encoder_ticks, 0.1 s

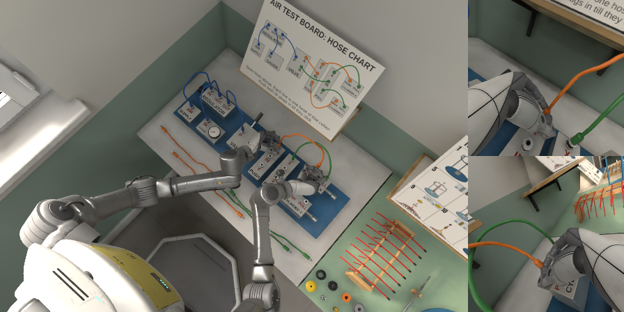R joints 21 12 -38 79 -43 -70 158, 725 -181 833, 87 18 -46, 18 -98 -4, 0, tips 19 46 122, 20 60 123, 7 48 70, -11 46 61. L joints 25 7 -41 72 -24 -36 126, 733 -20 799, 46 -70 -54, -82 -57 5, 1, tips 18 -38 123, 18 -65 124, 7 -46 80, -11 -44 71. Torso joints 756. Base. Camera 329 -218 2036, 20 24 -95, 61 -79 -7
2289,2190,1615,2951,1555,1254,3846,0,19,46,122,20,60,123,7,48,70,-11,46,61,2338,2131,1579,2871,1773,1636,3477,1,18,-38,123,18,-65,124,7,-46,80,-11,-44,71,756,0,0,2048

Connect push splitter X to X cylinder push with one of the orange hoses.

2289,2190,1615,2951,1555,1254,3846,0,19,50,120,20,56,121,7,47,73,-11,45,64,2335,2127,1581,2863,1765,1644,3481,0,20,-62,111,24,-41,109,7,-47,76,-11,-44,68,756,0,0,2048
